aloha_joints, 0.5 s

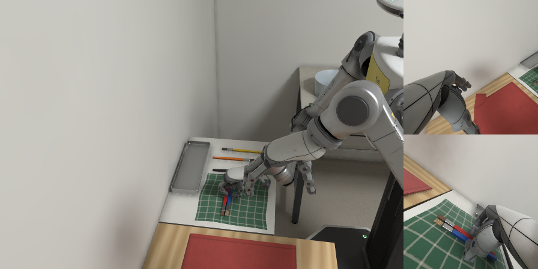R joints 32 3 -65 86 -18 -83 80, 584 98 797, 22 -1 -98, 97 -6 22, 3, tips 17 37 123, 19 65 124, 7 48 70, -11 46 61. L joints 5 85 42 120 91 -101 28, 444 540 1287, 0 0 -100, -100 0 0, 104, tips 9 10 133, 25 -112 135, 7 -113 135, -11 -113 131. Torso joints 763. Base. Camera 505 1108 1828, 14 -80 -59, -99 -13 -5
[0.095, 1.488, 0.734, 2.094, 1.583, -1.768, 0.495, 1.00, 0.009, 0.010, 0.133, 0.025, -0.112, 0.135, 0.007, -0.113, 0.135, -0.011, -0.113, 0.131, 0.561, 0.054, -1.143, 1.501, -0.323, -1.454, 1.388, 0.03, 0.017, 0.037, 0.123, 0.019, 0.065, 0.124, 0.007, 0.048, 0.070, -0.011, 0.046, 0.061, 0.763, 0.000, 0.000, 0.000]

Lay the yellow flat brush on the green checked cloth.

[0.095, 1.488, 0.733, 2.097, 1.583, -1.767, 0.498, 1.00, 0.009, 0.010, 0.133, 0.025, -0.112, 0.135, 0.007, -0.113, 0.135, -0.011, -0.113, 0.131, 0.586, 0.300, -1.110, 1.832, -0.081, -1.375, 1.090, 0.09, 0.016, 0.033, 0.123, 0.018, 0.069, 0.124, 0.007, 0.047, 0.078, -0.011, 0.044, 0.070, 0.763, 0.000, 0.000, 0.000]
